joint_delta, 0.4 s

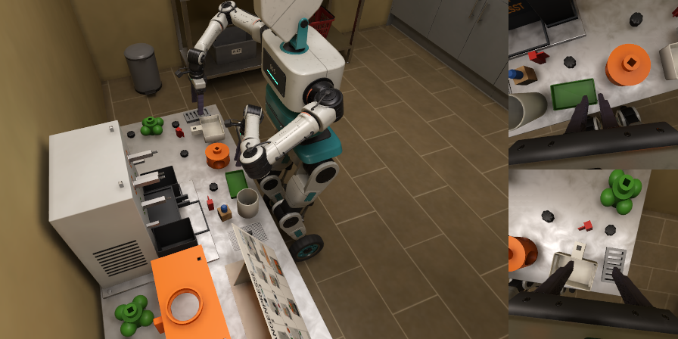R joints 84 77 -100 122 -103 73 45, 381 -343 128, 10 1 -99, 3 -100 0, 94. L joints 75 18 -107 127 -129 86 106, 307 31 85, 25 -3 -97, -14 -99 0, 24. Torso joints 362. Base. Camera 611 1007 1190, -24 -62 -75, -93 36 0

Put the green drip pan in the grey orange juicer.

R450586478459510462372501 L500502500500499498499500 B500500500
